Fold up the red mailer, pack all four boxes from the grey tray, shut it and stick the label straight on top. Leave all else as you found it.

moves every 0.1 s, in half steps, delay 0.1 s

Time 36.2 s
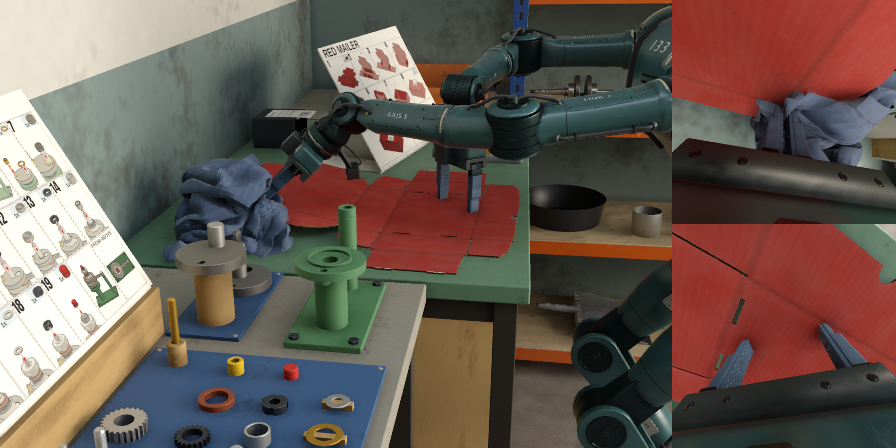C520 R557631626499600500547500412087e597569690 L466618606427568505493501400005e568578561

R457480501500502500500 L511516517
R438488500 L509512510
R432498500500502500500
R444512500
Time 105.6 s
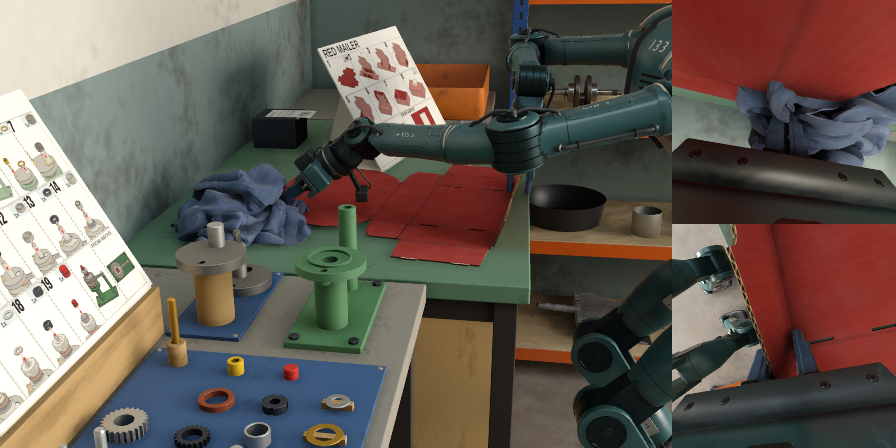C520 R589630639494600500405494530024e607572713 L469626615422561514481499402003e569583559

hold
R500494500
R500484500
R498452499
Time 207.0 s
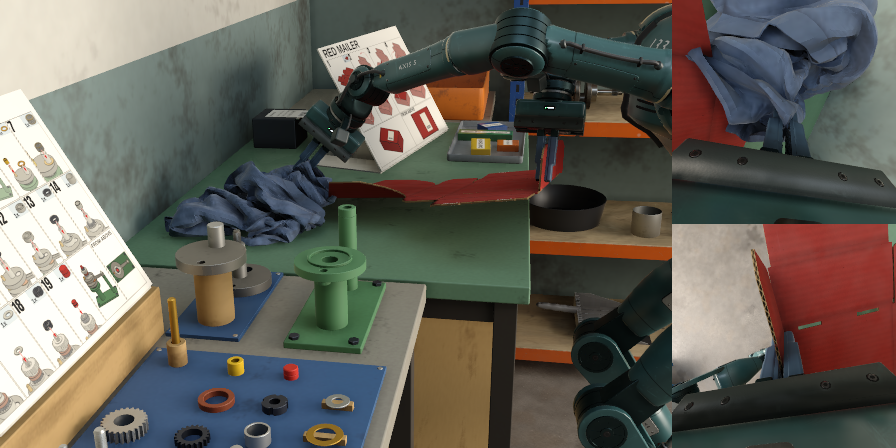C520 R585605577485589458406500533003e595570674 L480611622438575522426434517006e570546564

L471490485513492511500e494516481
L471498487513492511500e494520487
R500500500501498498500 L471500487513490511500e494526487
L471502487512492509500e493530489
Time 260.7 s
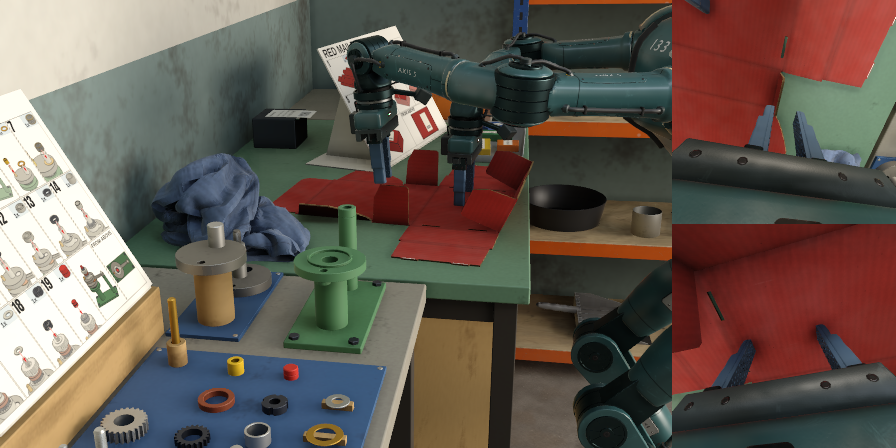C520 R562632636500600500468500405080e601573700 L519610600511599496468500405031e568563550

L500544500e497512501
L503554497
L505550498500500500460
L504534501500500500460
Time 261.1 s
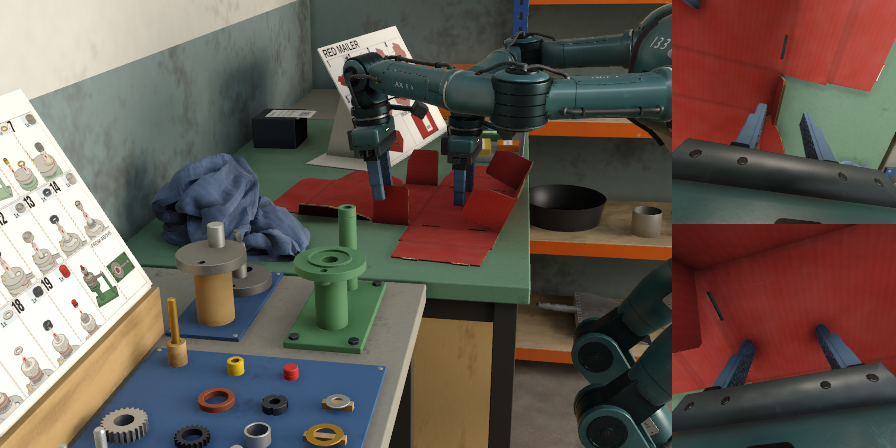C520 R562632636500600500468500405080e601573700 L520619600513599496468500405045e568565552

L501514509500500500460
L500504511501500498465
L500504511
L501506509
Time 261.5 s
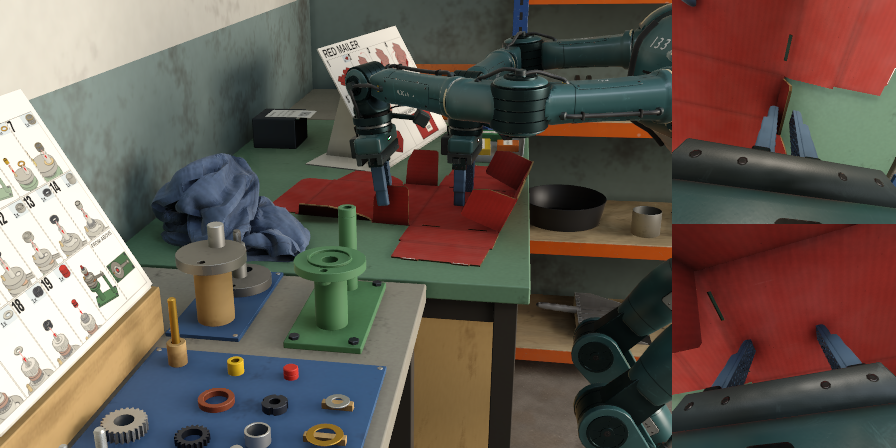C520 R562632636500600500468500405080e601573700 L520622602513599496468500405012e568567552

L501504509
hold
L498506499
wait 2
L509496493502500511506
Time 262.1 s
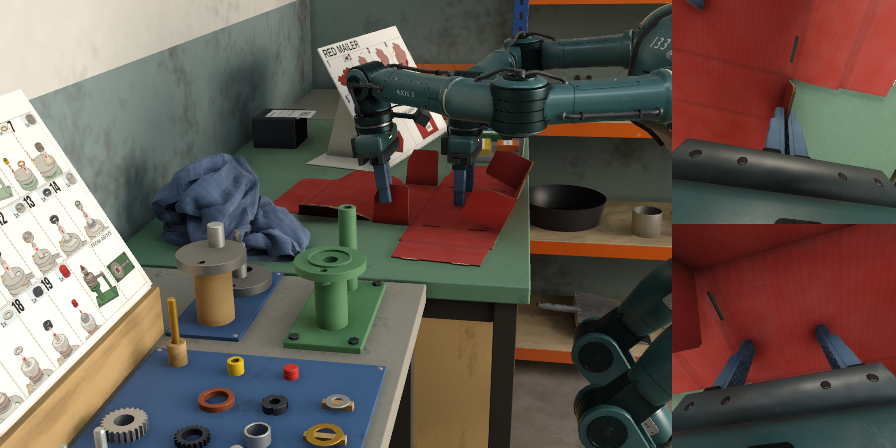C520 R562632636500600500468500405080e601573700 L521622603514599496468501405002e567568554

L524486488505500521500
L536484484508500524500
L540486485509500523506
L544492485507502520500
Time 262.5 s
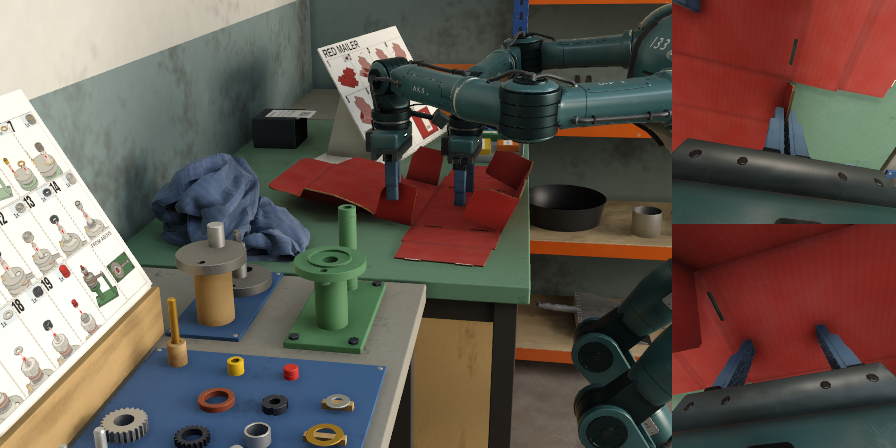C520 R562632635500600500469500405080e601573700 L525619602499600500468500405003e569567541

L544498487507502520500e522494436
L544506487507502520500
L544512487507502520500
L545522487506502519500
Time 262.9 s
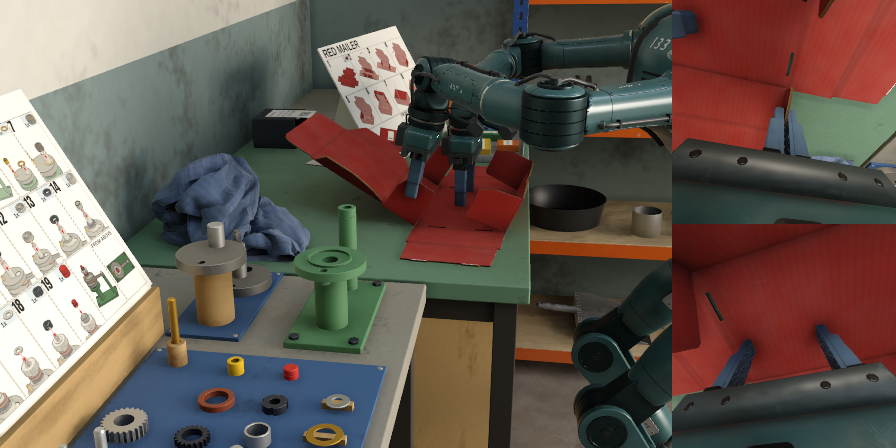C520 R562632635500600500469500405080e600573700 L532617599479598507469500405003e575566527

L544530487506502519500
L539538487506502519500
L534542489506502517500
L526546493505502510500
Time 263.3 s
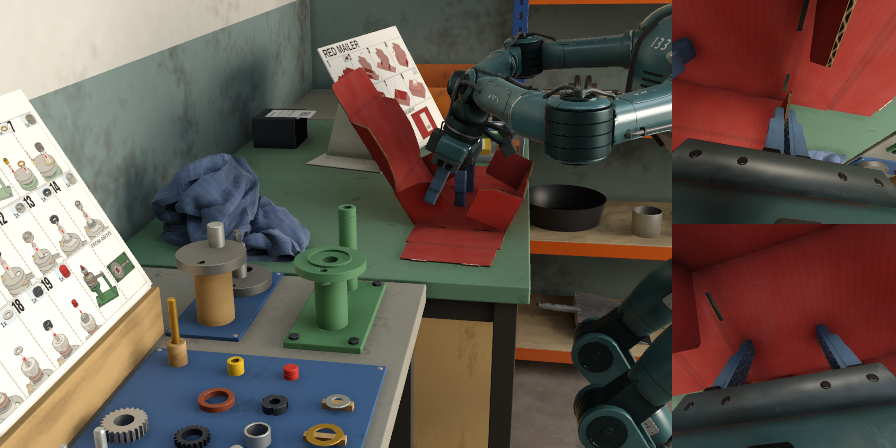C520 R562632635500600500469500405080e600573700 L541621596459590514469500405003e582570515

L517544494501502503500
L510534497
L502524501
hold
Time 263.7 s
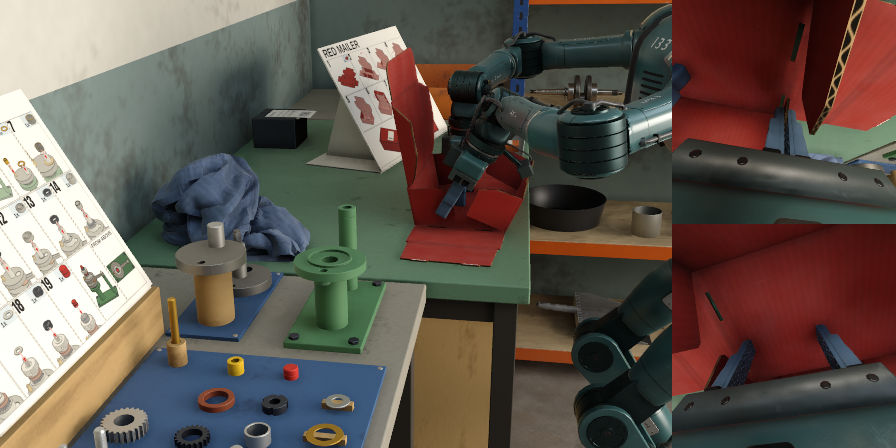C520 R562632635500600500469500405080e601573700 L544625595454588515468500405003e583572513

L497516501
R500520506500502500466 L497516501500502496490
R507484511
R513440518
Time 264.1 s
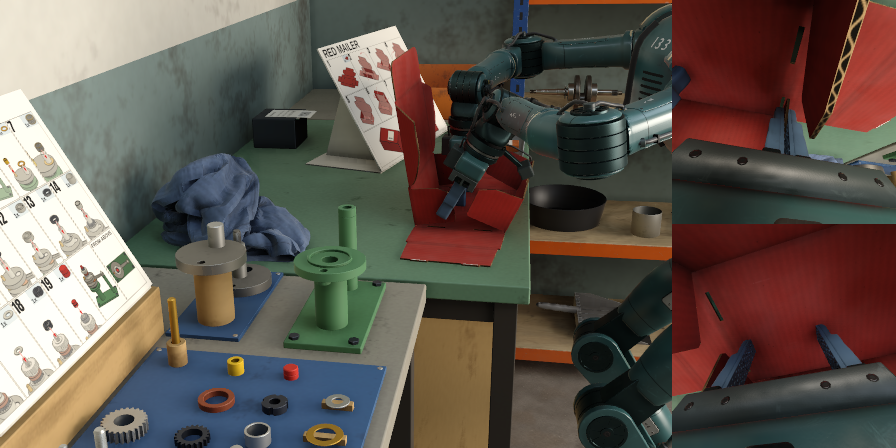C520 R562632635500600500469500405080e601573700 L545625595455588515468500405003e583572513

R518406526
R526410538500500504500
R533448560505498515500
R536484574510496530500 L500516500
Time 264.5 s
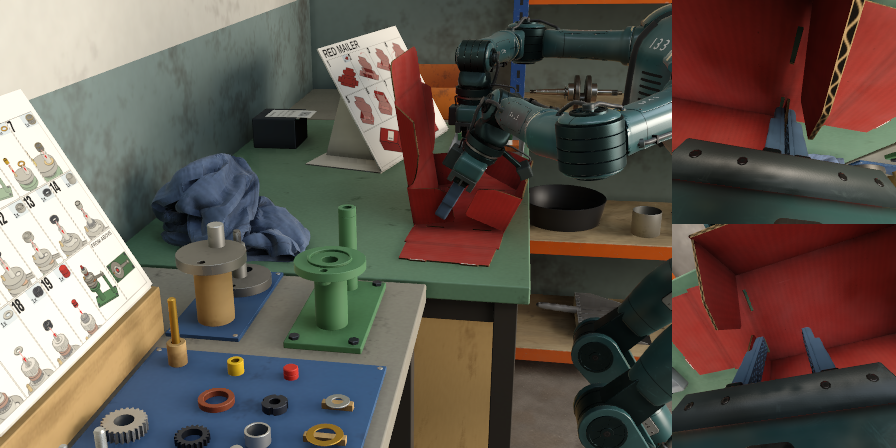C520 R566616641498600500468499405046e604565707 L544626595454588516468500405002e583572513

R536516557517496545500 L500524500
R536536524520498555500e523510530 L500530500
R533546502521498557500e501524503 L501532498e499512504
R526548493518500554500 Le497500503
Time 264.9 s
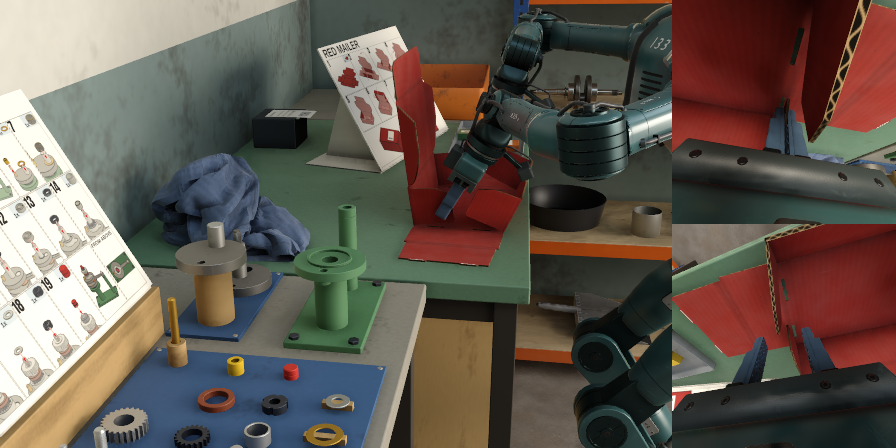C520 R574617652467594510471500404046e612564719 L544626595453587516468500405002e583573513

R508546495511500538500 L498528499
R489540502505498521500
R471526508
R463514512501500498500
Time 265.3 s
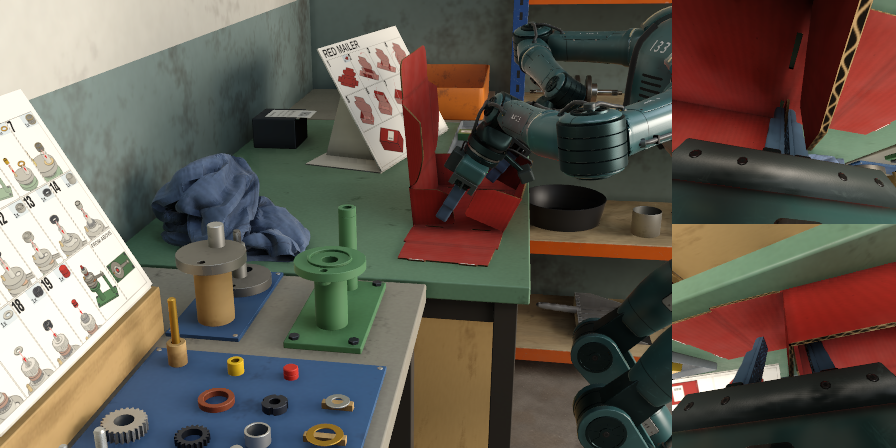C520 R577626652441579517471500404046e610570717 L544627595453587516467500406003e583572513

R462510511498502493500
R462516511498500493460
R473516503500500496460
R487512495501500498460
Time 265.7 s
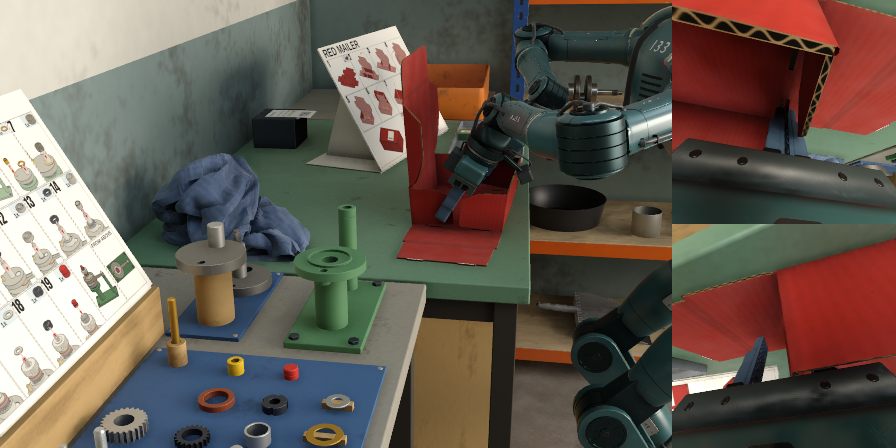C520 R569628654443581517471500404036e611570718 L544627595453587516467500405002e583572513

R493510489
R493508489
R493510489
R493510491
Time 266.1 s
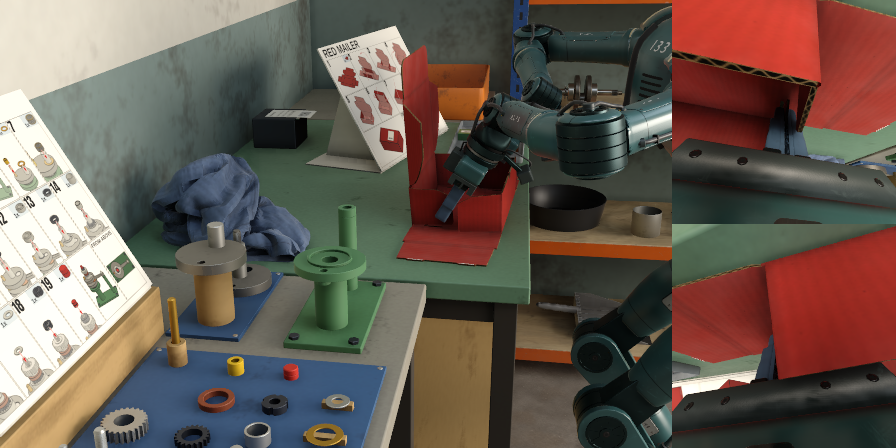C520 R568628653444581516472499404007e610570717 L544627595453587516467500405002e583572513

R495510496
hold
hold
R497502501500500500500
hold
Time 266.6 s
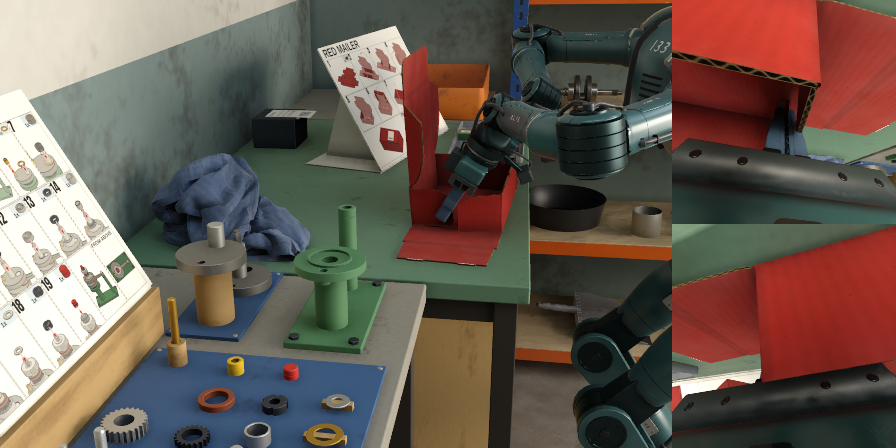C520 R567628651444581517471500404002e609570715 L544627595453587516467500405002e583572513

hold
hold
R498502499500500500510
R498502499500500500508
hold
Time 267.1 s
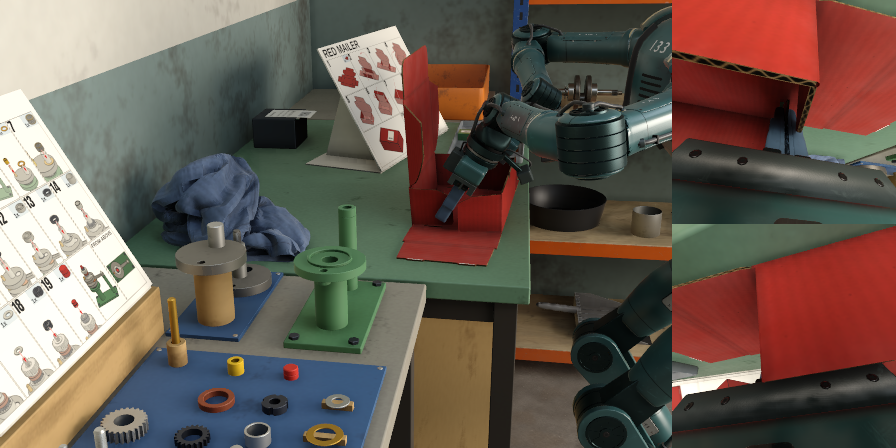C520 R567628652444581517471500404003e609570715 L544627595453587516467500406002e583572513

hold
L501522498498500495500
L501524498499500497500
L501524498501500498500
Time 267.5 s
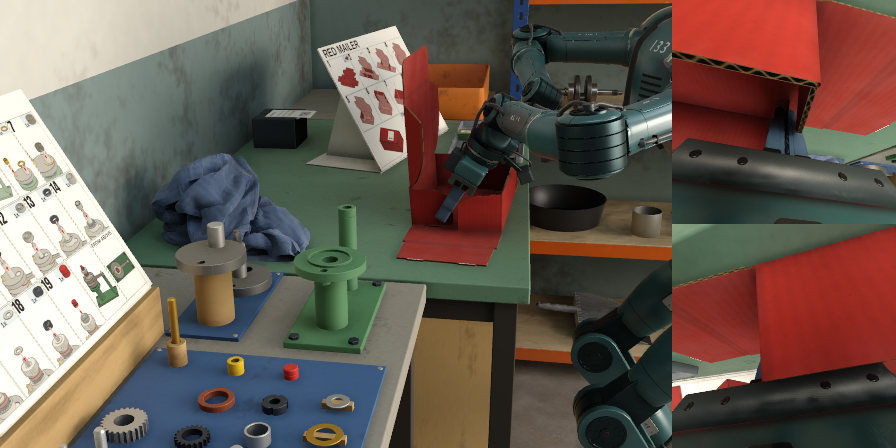C520 R567628651444581517471500404010e609570715 L544627595452586516467500405002e583572513

L501526498500500500500
R497502501500500500490 L501526498502498501500
hold
hold
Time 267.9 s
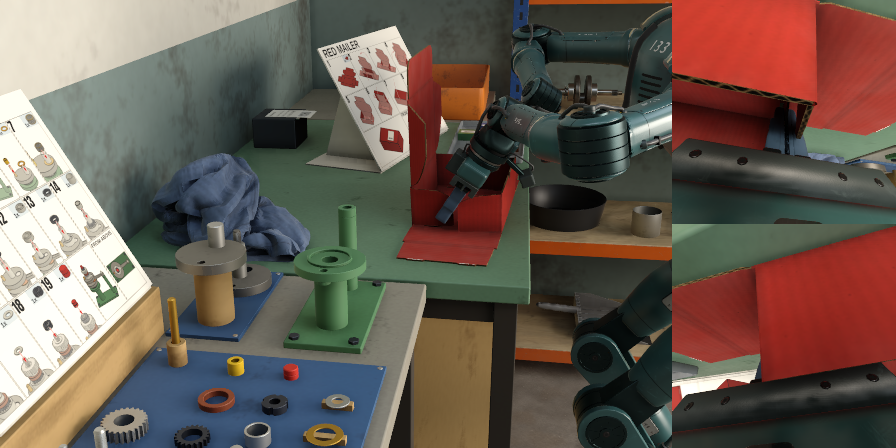C520 R567628651444581517471500404007e609570716 L544627595450585517467500405002e584573512

L501524498499500497500
hold
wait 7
R497512501 L498518499501498498522
R496518499 L498510499499498497500
